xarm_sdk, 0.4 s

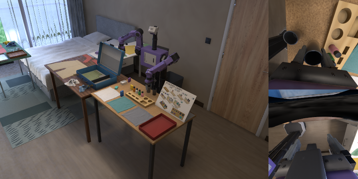R 179 -484 1112, 0 0 -100, 0 -100 0, 94. L 409 229 932, 0 0 -100, 99 -10 0, 49. Base. Camera 2105 1611 2207, -62 -59 -51, -69 72 1
right.set_servo_cartesian([179.0, -484.4, 1111.6, -180.0, 0.0, 0.0])
right.set_gripper_position(850)
left.set_servo_cartesian([408.9, 229.4, 931.6, 180.0, 0.0, 84.3])
left.set_gripper_position(444)
base.move(0.0, 0.0, 0.0)

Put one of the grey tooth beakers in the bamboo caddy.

right.set_servo_cartesian([178.9, -484.8, 1111.4, -180.0, 0.0, 0.0])
left.set_servo_cartesian([470.6, 276.6, 937.6, 179.9, -0.2, 84.3])
left.set_gripper_position(417)
base.move(0.1, 0.0, 0.0)
